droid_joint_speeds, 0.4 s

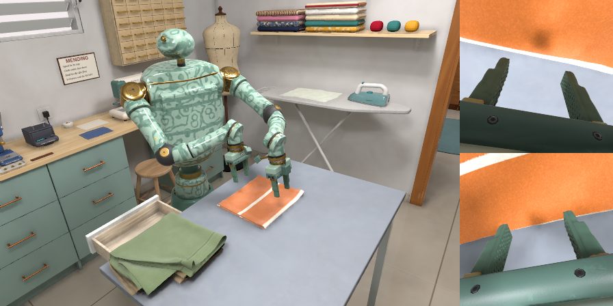R joints 53 -3 -66 89 82 -131 101, 420 75 911, 17 4 -99, 31 -95 1, 64. L joints 68 17 -64 65 84 -106 -87, 601 153 908, 16 6 -98, -33 95 1, 64. Torso joints 365. Base. Camera 1444 -532 1598, -79 43 -43, 50 86 -5

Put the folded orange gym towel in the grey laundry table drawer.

[0.00, -0.03, 0.00, -0.05, -0.01, 0.03, -0.03, 0.42, 0.00, -0.01, 0.00, -0.01, -0.01, 0.01, -0.01, 0.42, 0.000, 0.000, 0.000, 0.000]
